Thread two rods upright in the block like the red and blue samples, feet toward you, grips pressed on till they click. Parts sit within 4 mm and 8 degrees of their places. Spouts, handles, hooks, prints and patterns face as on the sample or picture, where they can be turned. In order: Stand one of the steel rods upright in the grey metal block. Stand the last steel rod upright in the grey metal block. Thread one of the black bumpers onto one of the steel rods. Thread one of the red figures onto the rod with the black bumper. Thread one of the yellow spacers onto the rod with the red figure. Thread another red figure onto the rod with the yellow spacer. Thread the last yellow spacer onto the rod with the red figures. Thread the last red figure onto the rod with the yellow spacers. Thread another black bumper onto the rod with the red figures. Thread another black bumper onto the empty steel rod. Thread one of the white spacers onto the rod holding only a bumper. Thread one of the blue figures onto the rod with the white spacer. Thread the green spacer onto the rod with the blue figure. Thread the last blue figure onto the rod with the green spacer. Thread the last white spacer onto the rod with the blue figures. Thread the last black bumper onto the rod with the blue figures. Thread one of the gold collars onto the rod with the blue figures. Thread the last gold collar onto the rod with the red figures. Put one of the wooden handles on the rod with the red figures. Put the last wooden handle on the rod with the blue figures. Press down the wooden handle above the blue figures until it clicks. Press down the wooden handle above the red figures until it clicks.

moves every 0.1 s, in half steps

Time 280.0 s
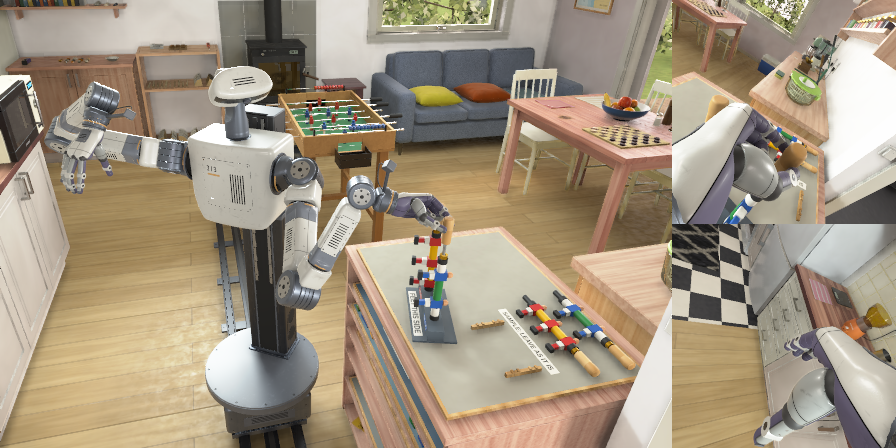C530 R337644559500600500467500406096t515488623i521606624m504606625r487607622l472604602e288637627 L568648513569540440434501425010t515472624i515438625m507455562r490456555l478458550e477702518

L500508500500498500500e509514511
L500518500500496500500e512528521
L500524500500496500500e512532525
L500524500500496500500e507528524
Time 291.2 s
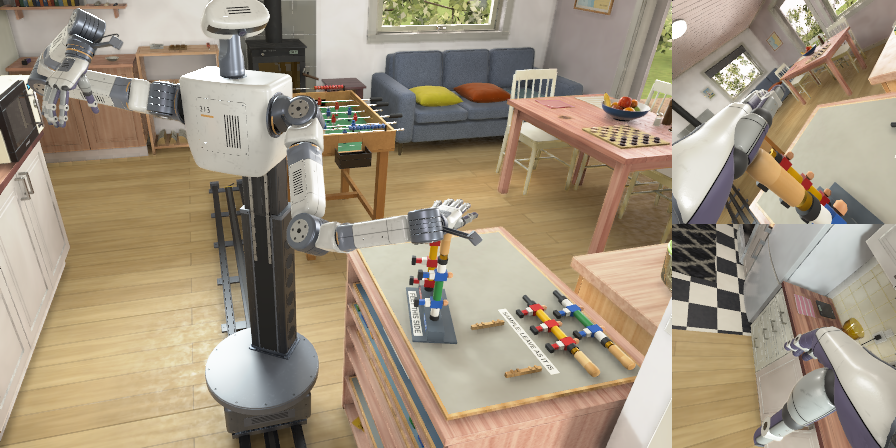C530 R337599559500600500467500406096t515488623i521606624m504606625r487607622l472604602e288592627 L574661521523588541457547423029t556396574i527357597m504347602r483355597l460377585e485661521

L504482583
L505494596
L507500595
L505502589
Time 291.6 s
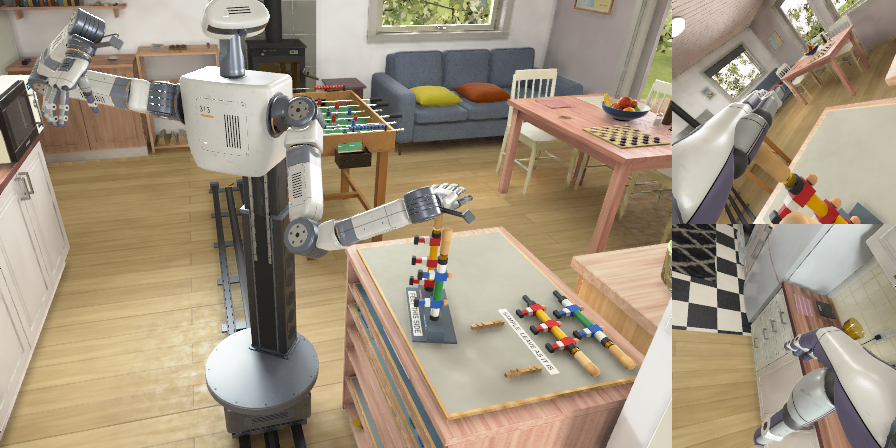C530 R337599559500600500467500406096t515488623i521606624m504606625r487607622l472604602e288592627 L575660541523589540457546423029t556396574i527357597m504347602r483355597l460377585e483667526

L502502568
L501500546
L500500523
hold
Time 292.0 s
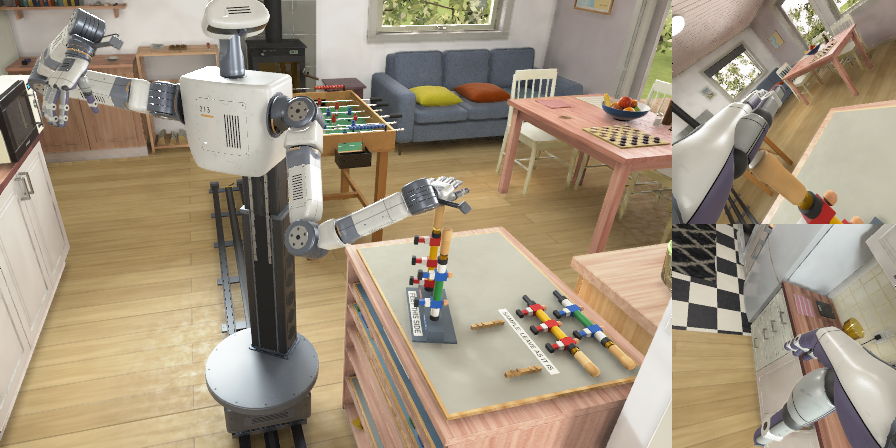C530 R337599559500600500467500406096t515488623i521606624m504606625r487607622l472604602e288592627 L575659550523588541457547423029t556396574i527357597m504347602r483355597l460377585e483670530

hold
hold
L502522499
L502542499
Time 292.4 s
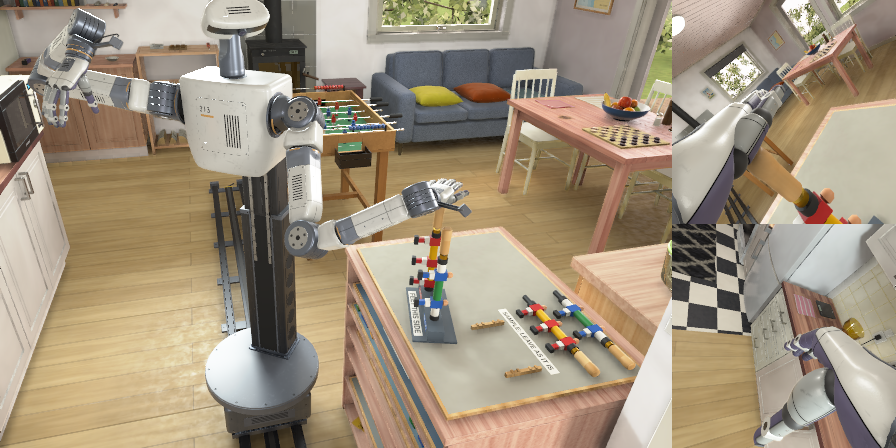C530 R337599559500600500467500406096t515488623i521606624m504606625r487607622l472604602e288592627 L575663549523588541457547423029t556396574i527357597m504347602r483355597l460377585e483671530

L502546499
L502536499
L503530498
L503528498
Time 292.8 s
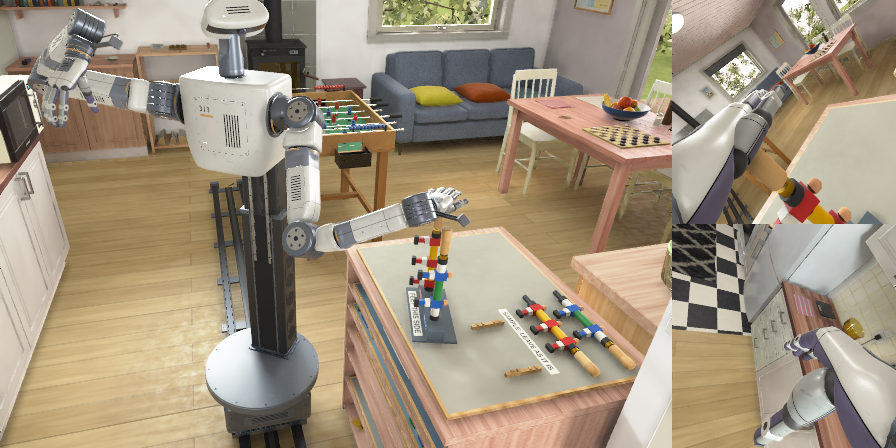C530 R337599560500600500467500406096t515488623i521606624m504606625r487607622l472604602e288592627 L575668549524588541458547423029t556396574i527357597m504347602r483355597l460377585e481673533

L503534498
L505538497
L507540496
hold
